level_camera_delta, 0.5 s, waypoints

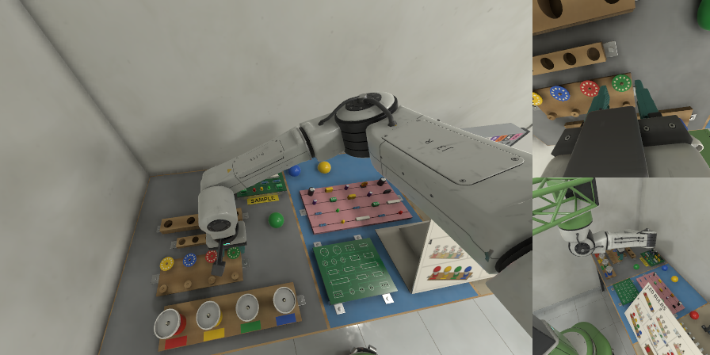R -101 569 197, 0 100 0, 99 0 16, 48. Base. Camera 616, 0 77 64, 100 0 0

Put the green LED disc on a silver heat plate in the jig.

R499521501500500500500
